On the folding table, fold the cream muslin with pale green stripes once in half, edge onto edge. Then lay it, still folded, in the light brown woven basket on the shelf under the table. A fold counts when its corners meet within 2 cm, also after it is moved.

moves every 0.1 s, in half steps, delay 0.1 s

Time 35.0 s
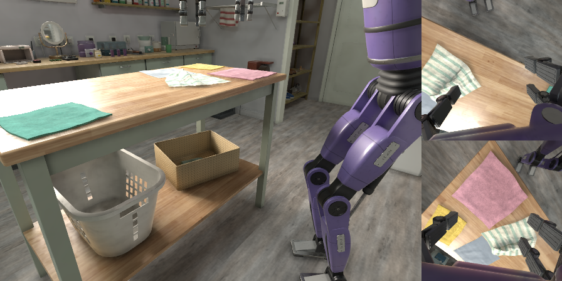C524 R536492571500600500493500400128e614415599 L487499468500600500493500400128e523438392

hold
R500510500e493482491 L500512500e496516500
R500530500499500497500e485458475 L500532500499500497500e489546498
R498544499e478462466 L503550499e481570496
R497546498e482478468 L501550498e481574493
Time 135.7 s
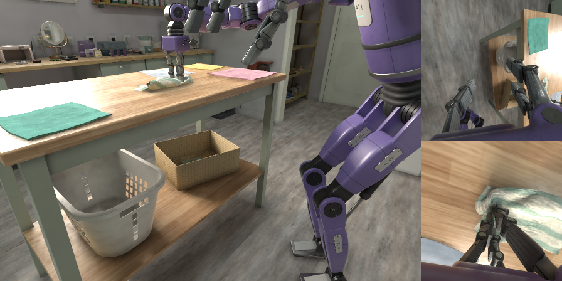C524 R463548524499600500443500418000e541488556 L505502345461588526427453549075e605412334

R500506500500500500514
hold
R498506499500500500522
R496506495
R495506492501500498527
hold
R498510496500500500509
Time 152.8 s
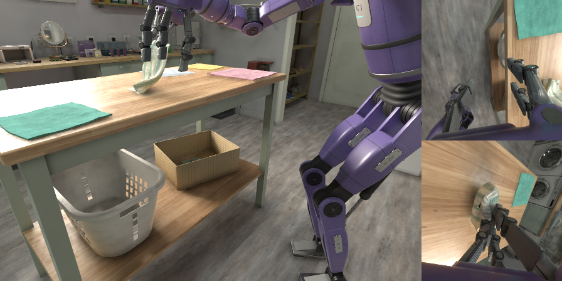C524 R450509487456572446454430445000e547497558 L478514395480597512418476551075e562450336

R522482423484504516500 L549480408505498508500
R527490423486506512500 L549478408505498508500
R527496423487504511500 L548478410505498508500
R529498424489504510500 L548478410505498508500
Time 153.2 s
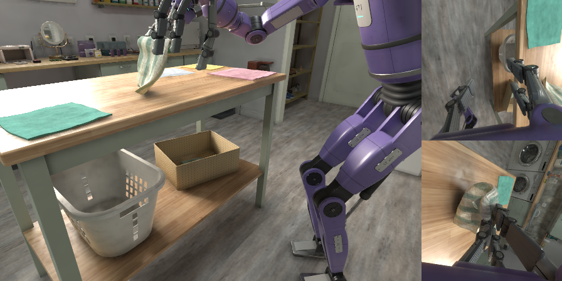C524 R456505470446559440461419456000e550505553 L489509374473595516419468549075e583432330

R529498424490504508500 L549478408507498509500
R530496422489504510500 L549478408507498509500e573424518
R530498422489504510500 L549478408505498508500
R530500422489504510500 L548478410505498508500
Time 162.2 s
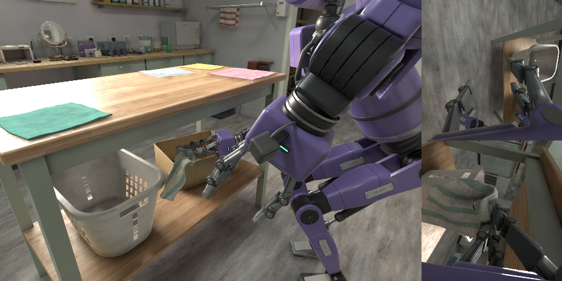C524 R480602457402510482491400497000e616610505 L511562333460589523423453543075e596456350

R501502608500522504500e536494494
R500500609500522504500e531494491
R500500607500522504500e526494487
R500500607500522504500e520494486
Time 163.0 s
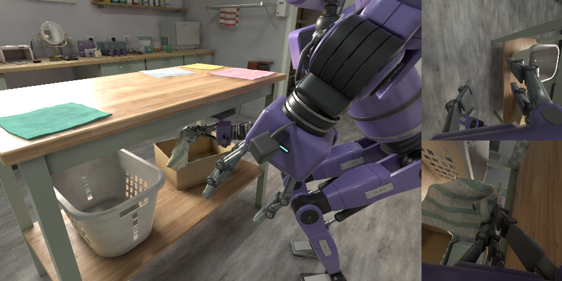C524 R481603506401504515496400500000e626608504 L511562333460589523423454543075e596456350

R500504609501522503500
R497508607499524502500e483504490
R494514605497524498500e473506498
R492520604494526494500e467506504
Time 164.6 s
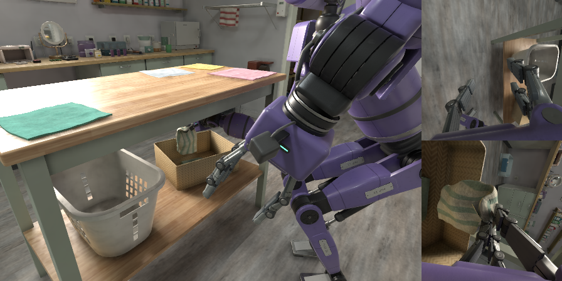C524 R467631594447544572476410537000e578607521 L511562334460589523423454543075e596456350

R491518539493512491500
R494510522496508495500
R497504510497504498500
hold
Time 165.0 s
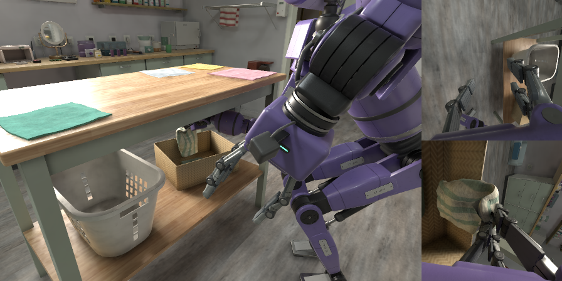C524 R465635602455550574474413543000e571605523 L511562334460589523423454543075e596456350

hold
R500500500
hold
hold
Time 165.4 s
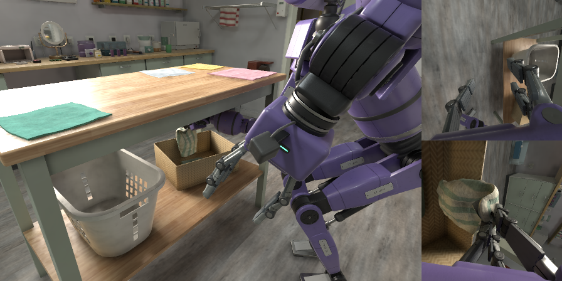C524 R465635602456551574474414543000e571605523 L511562334460589523423454543075e596456350

hold
hold
hold
hold
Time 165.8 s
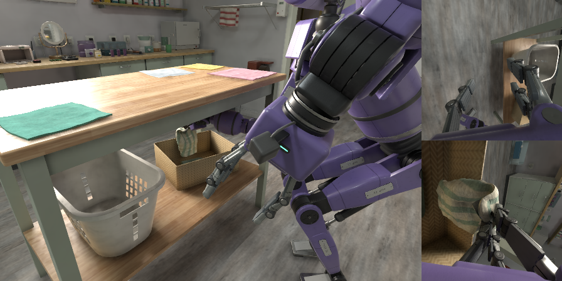C524 R465635602455550574474414543000e571605523 L511562333460589523423454543075e596456350

hold
hold
hold
hold
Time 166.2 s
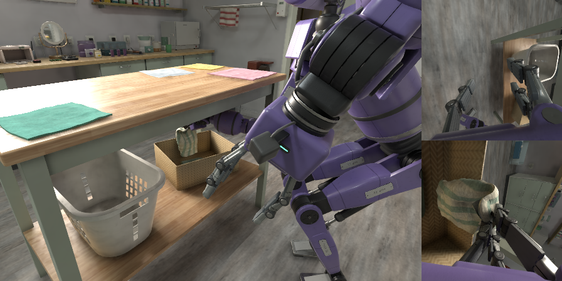C524 R465635602455550574474414543000e571605523 L511562334460589523423454543075e596456350

hold
R500502500
R500508500497500498500
R501516498493500496500
R503528490486500492500
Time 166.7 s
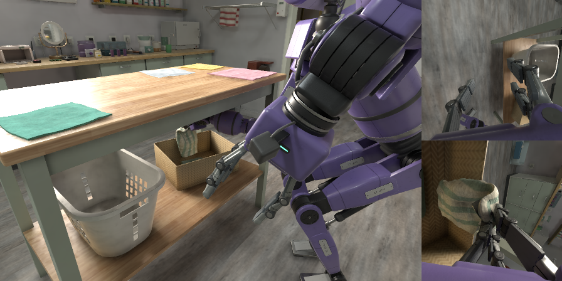C524 R465636602456552573473415545000e570605524 L511562334460589523423454543075e596456350

R509536480479500488500
R518532469478500487500
R524528459478500487500
R526530455476500486500
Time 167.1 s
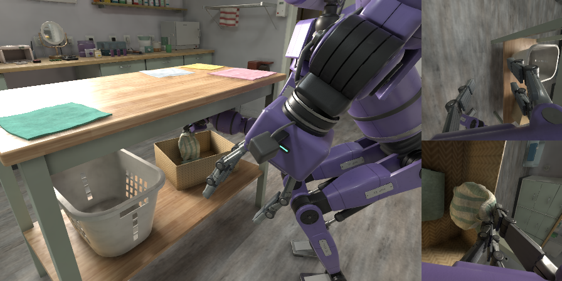C524 R468644596461566564466425557000e570605522 L511562334460589523423454543075e596456350

R525532457476500486500
R524536459474500485500e498498496
R524540459475500483500
R525544461475500483500
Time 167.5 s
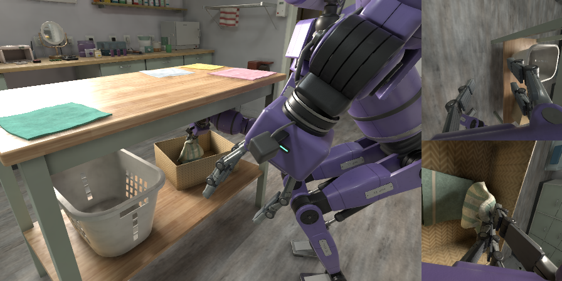C524 R474651587469581550458441569000e569605520 L511562334460589523423454543075e596456350

R522546462474500485500
R523546465476500486500
R522544467478500487500
R521544468479500488500
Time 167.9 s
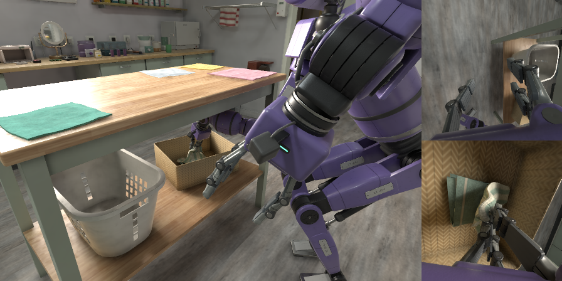C524 R480661578479592534452460578000e567604519 L511562334460589523423454543075e596456350

R518544469479502488500
R519544467481502489500
R520542470483500490500
R518540469484500491500
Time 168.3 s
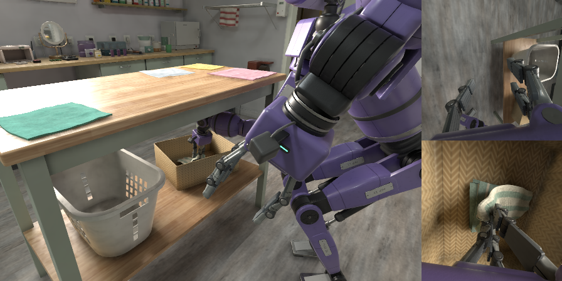C524 R484671571488597520450476583000e565603519 L511562334460589523423454543075e596456350

R516534472486500492500
R514528476490500494500
R514522480493500496500
R511516486495500497500
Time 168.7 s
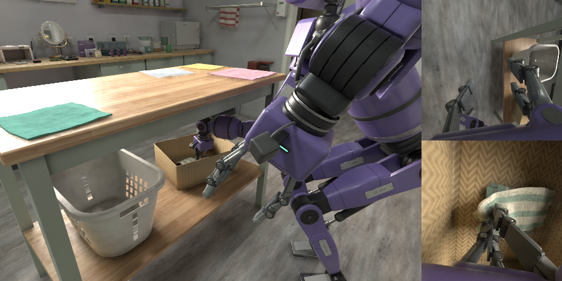C524 R487678565493599511449487585000e565603519 L511562334460589523423454543075e596456350

R507510492497500498500
R502504497
hold
hold
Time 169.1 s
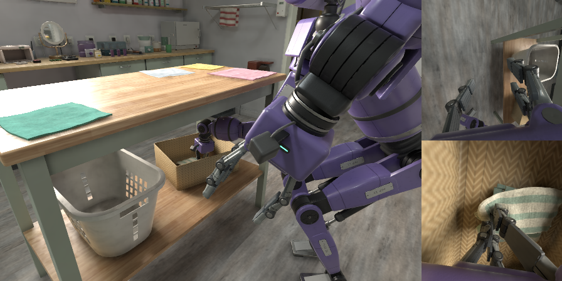C524 R489680564494599509449489585000e565603518 L511562333460589523423454543075e596456350

hold
R500498500500500500520
R500494500500500500540
R500492500500500500540
R500490500500500500540
R498490499500500500533
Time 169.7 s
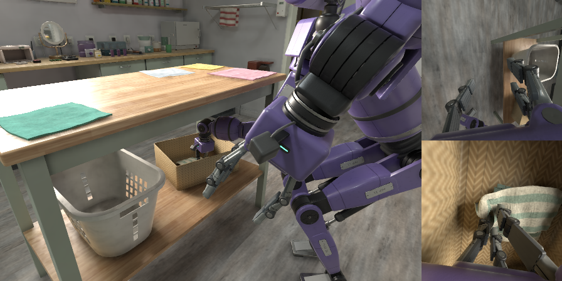C524 R489679564494599510449489585024e565603518 L511562334460589523423454543075e596456350

R498488499
R501478498502500501500
R502466497505500503500
R500454496514500508500
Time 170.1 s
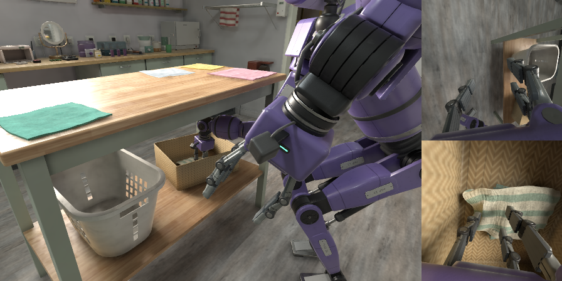C524 R489675563493599511449487585048e567604516 L511562334460589523423454543075e596456350

R499448497521500512500
R497456501526500515500e542516472
R495466504530500516500
R494472506529500517500
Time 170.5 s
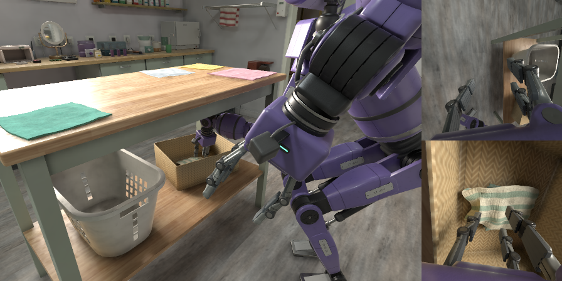C524 R488664563484595527451468581048e576607509 L511562334460589523423454543075e595456350

R492474505529500517500
R494476506529500517500
R492478505529500517500
R494478506529500517500
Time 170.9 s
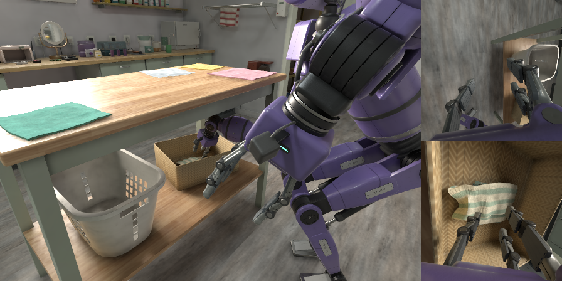C524 R487659564472583547457445572048e584609504 L511562333460589523423454543075e596456350

R494480506529500517500
R492478505529500517500
R495478504529500517500
R495480504528498516500
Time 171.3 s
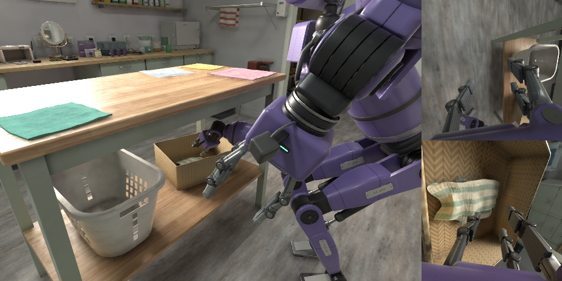C524 R485653565462566564466425557048e590609500 L511562334460589523423454543075e596456350

R496484502522498513500e521502501
R496488502514500511500
R498494503510500506500
R498496499505500503500
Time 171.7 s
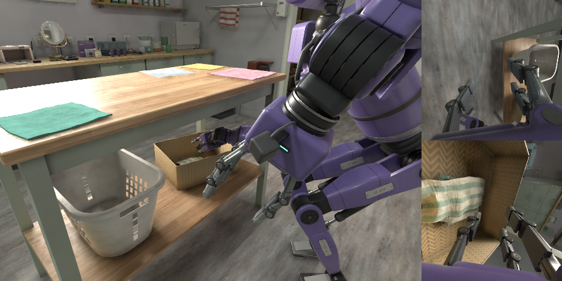C524 R485650566456552573473415545048e593609499 L511562334460589523423454543075e596456350

hold
R500500500
hold
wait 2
R500504504495500497496
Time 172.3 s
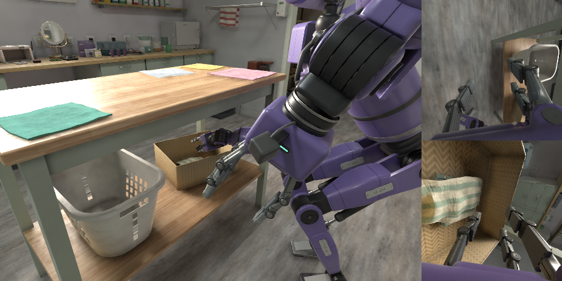C524 R484650566455551574474414544048e593609499 L511562334460589523423454543075e596456350

R498508508490500494487
R496514511481500489500
R494520515475500483477
R493522517472500481500
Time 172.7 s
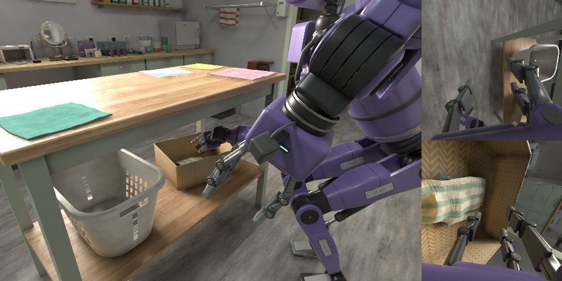C524 R484653568459561568468421553045e588609502 L511562333460589523423454543075e596456350

R492522514469500482477
R492520514469500482500
R493520517469500482492
R493520517471500483500
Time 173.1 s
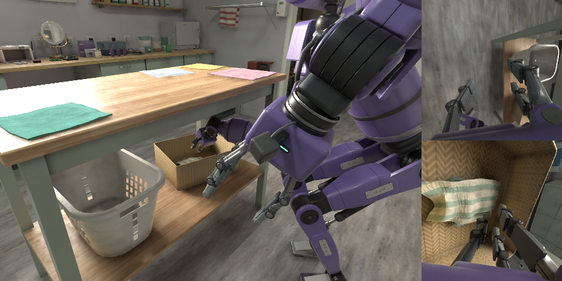C524 R482657571469580551458440568014e578607509 L511562333460589523423454543075e596456350

R495518513474500485500
R495512509481500489500
R497508505488500493500
R501504503493500496500
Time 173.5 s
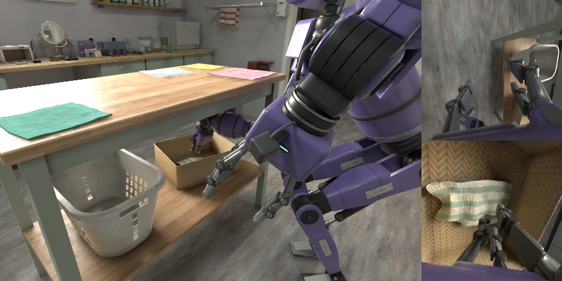C524 R481661574478590536453457577008e570605515 L511562334460589523423454543075e596456350

R500500500498500499503
R500500500500500500503
R500500500500500500503
R500500500500500500503
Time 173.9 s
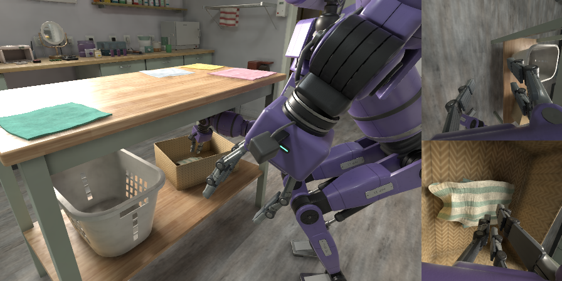C524 R481661574479591535452459578011e569605516 L511562334460589523423454543075e596456350

R500500500500500500496
hold
hold
hold
hold
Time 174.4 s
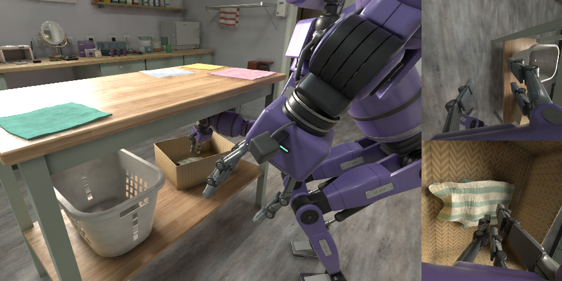C524 R480661574479591535452459578004e569605516 L511562333460589523423454543075e596456350

R493508512505500503500
R485518526509500505500
R473532542516500509500
R464542553521498512500
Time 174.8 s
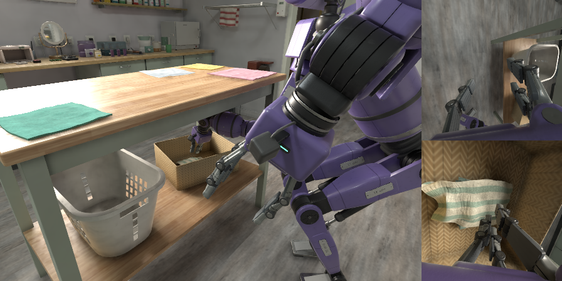C524 R478664578476589539454454576004e568604518 L511562333460589523423454543075e596456350

R466550545519498511500
R474548536514500511500
R485544521509500508500
R491536511507500504500
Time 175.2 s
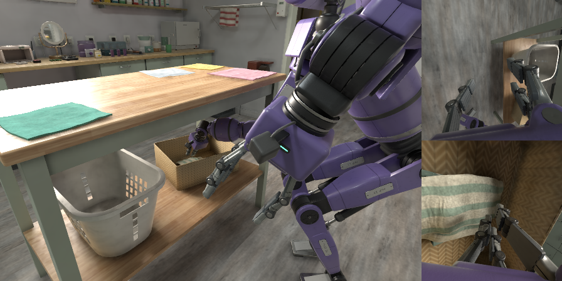C524 R472675588470581550457442569004e564602524 L511562333460589523423454543075e596456350

R495524504
R499516502
hold
R500502500
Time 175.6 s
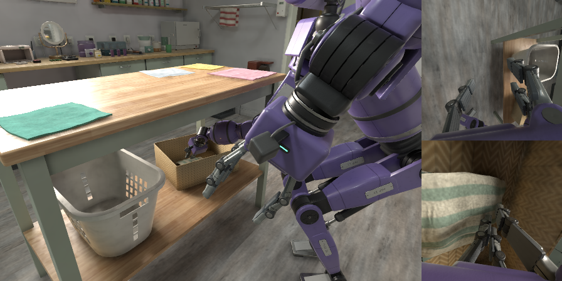C524 R471680589469580552458440568004e562601525 L511562334460589523423454543075e596456350

hold
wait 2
R500502500
R500506500
R500508500
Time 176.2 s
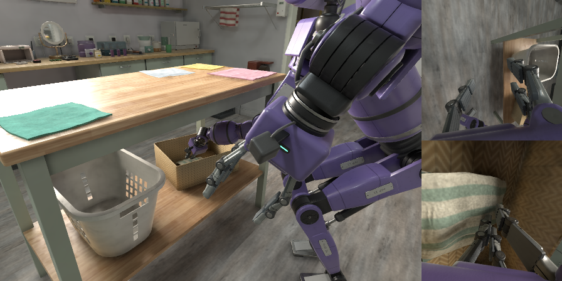C524 R471680589469580552458440568004e562601525 L511562333460589523423454543075e596456350

R500508500
R500506500
R500506500
R500506500
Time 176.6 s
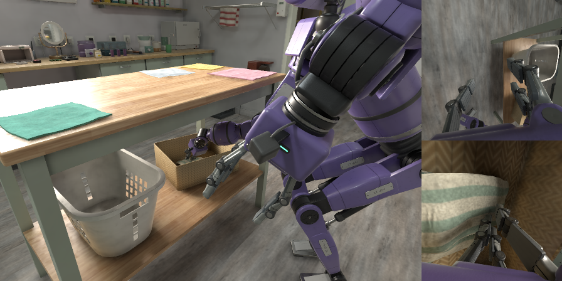C524 R471682589469580552458440568004e561600525 L511562334460589523423454543075e596456350

R500506500
R500506500
R500506500
R499506502
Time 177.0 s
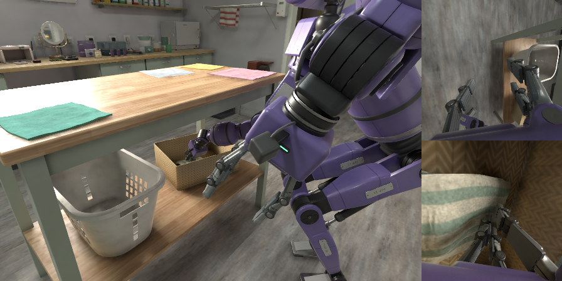C524 R471683589469580552458440568004e561600526 L511562334460589523423454543075e596456350

R500506500
R500504500
hold
hold
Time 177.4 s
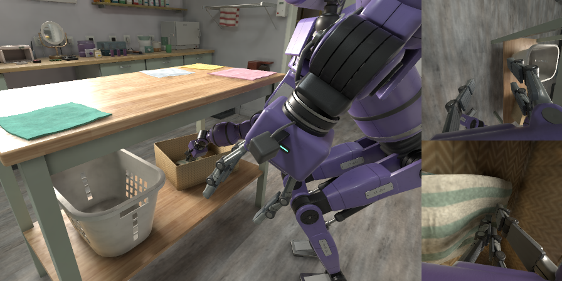C524 R471684589469580552458440568004e560599526 L511562333460589523423454543075e596456350

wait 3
R500502500
R500504500
R500506500
R500508500
R500508500
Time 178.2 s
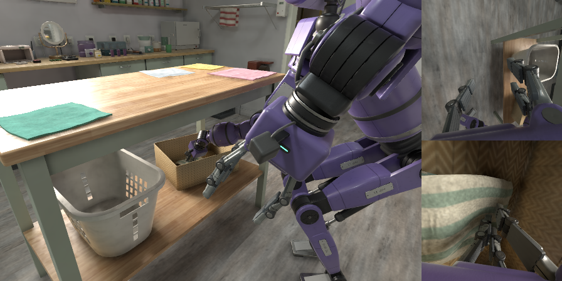C524 R471685589469580552458440568004e560599526 L511562333460589523423454543075e596456350

R500508500
R500508500
R500508500
R500508500
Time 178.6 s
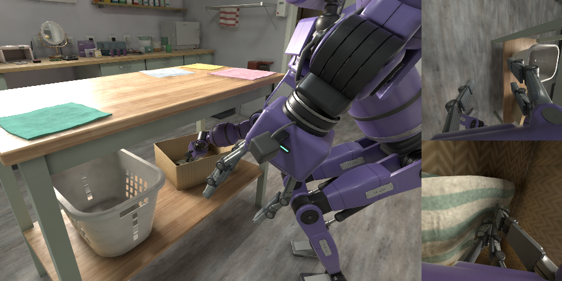C524 R471686589469580552458440568003e559599527 L511562333460589523423454543075e596456350

hold
R500500500
hold
hold
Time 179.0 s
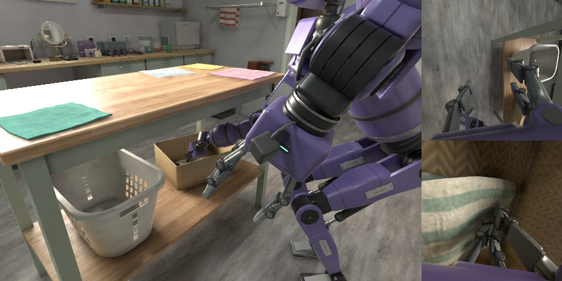C524 R471686589469580552458440568003e559599527 L511562333460589523423454543075e596456350

hold
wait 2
R500500500
R500498500
R503498502
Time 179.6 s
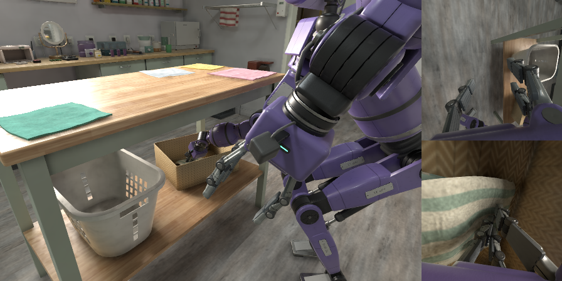C524 R471686589469580552458440568003e559599527 L511562333460589523423454543075e596456350

R505498503
R509500505
R510502506
R512502507
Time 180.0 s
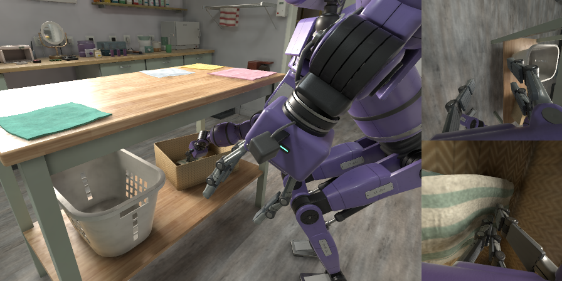C524 R472685589469580552458440568003e561600527 L511562333460589523423454543075e596456350

R511500509
R511500509
R510502506
R509502505
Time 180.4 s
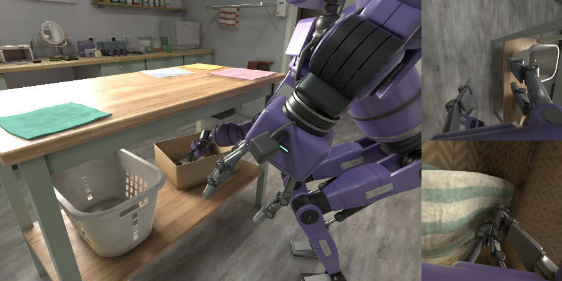C524 R475685591469580551458440568003e563601527 L511562333460589523423454543075e596456350

hold
hold
hold
R502500501
R500500500
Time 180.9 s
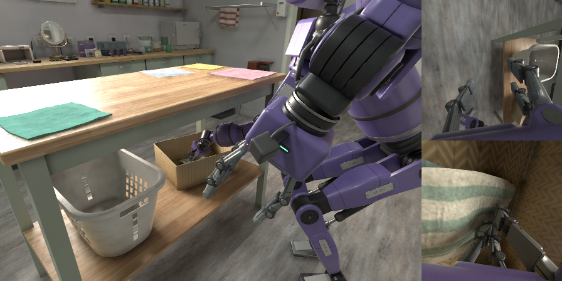C524 R475685592469580552458440568003e564601527 L511562333460589523423454543075e596456350

R495502497
R490502494
R486500492
R484500491
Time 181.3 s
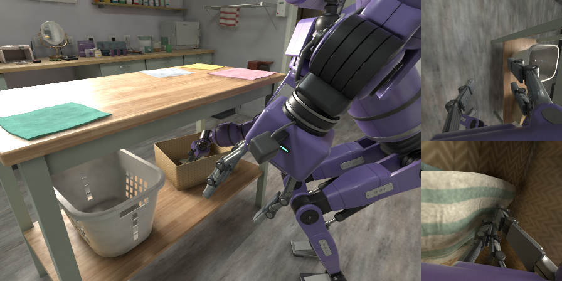C524 R474685590469580552458440568003e562601527 L511562333460589523423454543075e596456350

R486500492
R488500493
R490502494
R495500497
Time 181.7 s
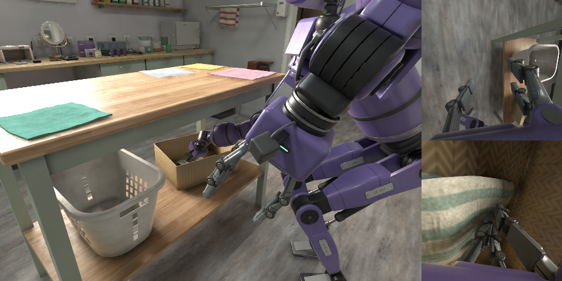C524 R471685589469580552458440568003e560599526 L511562333460589523423454543075e596456350

R498494499
R501492498
R503496502
R509500505
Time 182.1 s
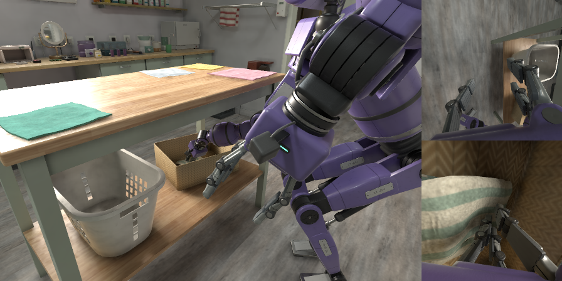C524 R471684589469580551458440568004e560600526 L511562333460589523423454543075e596456350

R509500508
R510500506
R511500509
R512502507
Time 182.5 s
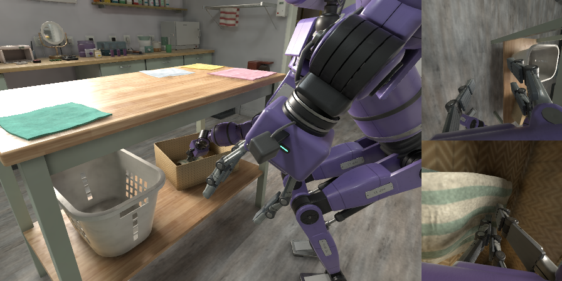C524 R473684590469580551458440568004e563601526 L511562333460589523423454543075e596456350

R510500506
R509500505
R506500506
hold
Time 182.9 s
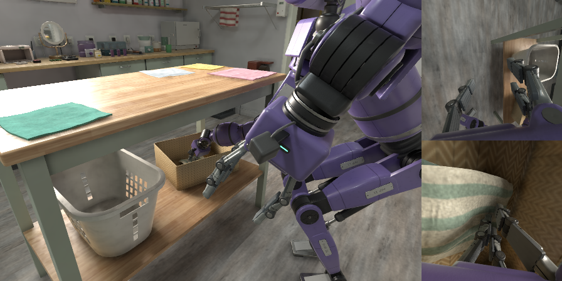C524 R475684591469580551458440568004e564602526 L511562333460589523423454543075e596456350

hold
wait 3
R497500498
R493500496
R488500493
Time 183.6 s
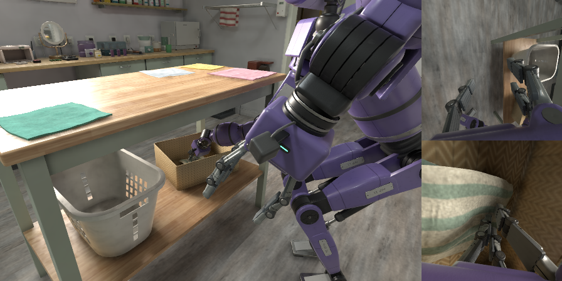C524 R475684591469580552458440568004e564601526 L511562333460589523423454543075e596456350

R484500491
R484500491
R487502490
R490500494
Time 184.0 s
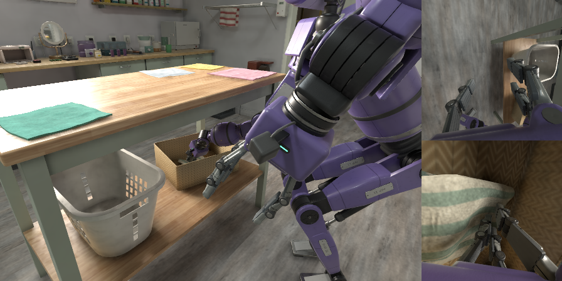C524 R472684589469580552458440568004e561600526 L511562334460589523423454543075e596456350

R495498497
R498490499
R499482497
R497478498
